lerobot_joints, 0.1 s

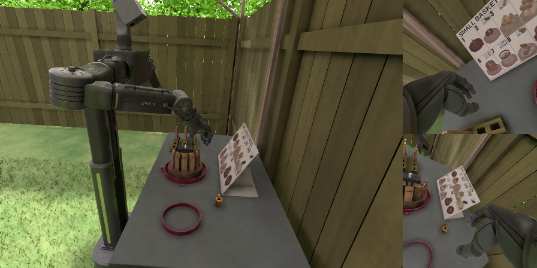R joints 93 90 -104 119 95 -44 -16, 434 -330 369, 0 1 -100, 76 65 1, 50, tips 13 8 105, 20 70 105, 5 71 105, -8 33 55, -17 32 50. L joints -3 52 -30 126 6 -72 64, 405 262 203, 2 2 -100, -97 -24 -2, 15, tips 12 -25 105, 20 -53 106, 5 -53 105, -8 -34 56, -18 -33 50. Torso joints 923. Base. Camera 451 -1044 715, -1 92 -39, 100 4 5
{"right_j1.pos": 93.3, "right_j2.pos": 89.8, "right_j3.pos": -104.1, "right_j4.pos": 118.5, "right_j5.pos": 94.6, "right_j6.pos": -44.0, "right_j7.pos": -16.1, "right_grip.pos": 62, "right_thumb_x.pos": 12.5, "right_thumb_y.pos": 8.1, "right_thumb_z.pos": 104.7, "right_index_x.pos": 19.9, "right_index_y.pos": 70.4, "right_index_z.pos": 105.2, "right_middle_x.pos": 5.0, "right_middle_y.pos": 70.6, "right_middle_z.pos": 105.4, "right_ring_x.pos": -8.1, "right_ring_y.pos": 33.5, "right_ring_z.pos": 55.3, "right_little_x.pos": -17.5, "right_little_y.pos": 32.4, "right_little_z.pos": 49.8, "left_j1.pos": -3.5, "left_j2.pos": 51.6, "left_j3.pos": -29.8, "left_j4.pos": 125.8, "left_j5.pos": 6.3, "left_j6.pos": -72.0, "left_j7.pos": 64.0, "left_grip.pos": 19, "left_thumb_x.pos": 12.5, "left_thumb_y.pos": -25.0, "left_thumb_z.pos": 104.8, "left_index_x.pos": 20.1, "left_index_y.pos": -53.2, "left_index_z.pos": 105.5, "left_middle_x.pos": 5.4, "left_middle_y.pos": -52.8, "left_middle_z.pos": 105.5, "left_ring_x.pos": -8.0, "left_ring_y.pos": -33.7, "left_ring_z.pos": 55.6, "left_little_x.pos": -17.5, "left_little_y.pos": -32.6, "left_little_z.pos": 50.0, "t1.pos": 922.6, "forward.pos": 0.0, "left.pos": 0.0, "turn_left.pos": 0.0}

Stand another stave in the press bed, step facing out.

{"right_j1.pos": 93.2, "right_j2.pos": 89.6, "right_j3.pos": -104.2, "right_j4.pos": 118.3, "right_j5.pos": 94.6, "right_j6.pos": -43.9, "right_j7.pos": -16.1, "right_grip.pos": 62, "right_thumb_x.pos": 12.5, "right_thumb_y.pos": 8.3, "right_thumb_z.pos": 104.7, "right_index_x.pos": 19.9, "right_index_y.pos": 70.6, "right_index_z.pos": 105.2, "right_middle_x.pos": 4.9, "right_middle_y.pos": 70.4, "right_middle_z.pos": 105.4, "right_ring_x.pos": -8.1, "right_ring_y.pos": 33.5, "right_ring_z.pos": 55.5, "right_little_x.pos": -18.1, "right_little_y.pos": 32.4, "right_little_z.pos": 49.2, "left_j1.pos": -4.5, "left_j2.pos": 53.5, "left_j3.pos": -28.9, "left_j4.pos": 125.2, "left_j5.pos": 7.6, "left_j6.pos": -69.6, "left_j7.pos": 63.8, "left_grip.pos": 21, "left_thumb_x.pos": 12.5, "left_thumb_y.pos": -23.5, "left_thumb_z.pos": 104.8, "left_index_x.pos": 20.1, "left_index_y.pos": -54.7, "left_index_z.pos": 105.5, "left_middle_x.pos": 5.4, "left_middle_y.pos": -54.9, "left_middle_z.pos": 105.5, "left_ring_x.pos": -8.0, "left_ring_y.pos": -33.7, "left_ring_z.pos": 55.0, "left_little_x.pos": -17.3, "left_little_y.pos": -32.6, "left_little_z.pos": 50.1, "t1.pos": 922.7, "forward.pos": 0.0, "left.pos": 0.0, "turn_left.pos": 0.0}
